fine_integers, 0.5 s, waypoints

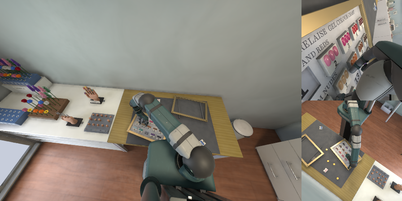R 357 292 37, -49 12 -87, -24 -97 0, 31, tips 14 15 124, 15 78 125, 6 45 63. Base. Camera 11 181 967, 56 6 -83, 11 -99 0
35720,29152,3738,-29554,3545,7954,3105,1395,1520,12413,1470,7798,12538,631,4453,6284,0,0,0

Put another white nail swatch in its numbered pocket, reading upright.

35734,29187,4692,-29549,3555,7960,3094,1405,1436,12417,1473,7814,12538,631,4321,7274,-12,0,2
